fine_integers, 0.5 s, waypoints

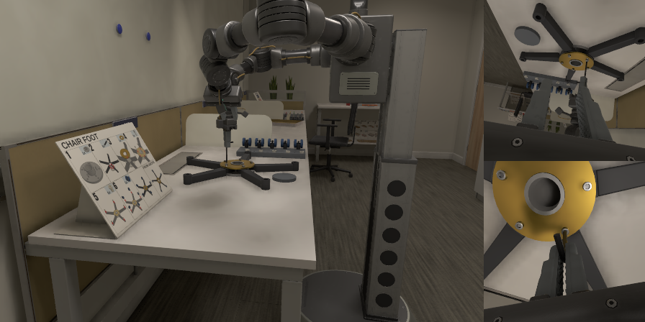R 559 -85 139, -1 -1 -100, -65 76 0, 5. L 450 267 306, 0 -71 -71, 100 0 0, 30. Base. Camera 142 1365 429, 23 -94 -24, -97 -24 0
55913,-8478,13908,10826,-29372,38,524,44966,26698,30601,17601,17597,-7327,2964,0,0,0

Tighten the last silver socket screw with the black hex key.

56416,-8613,14334,25823,-17722,131,3,44977,26680,30572,17602,17600,-7319,2965,1,-4,1
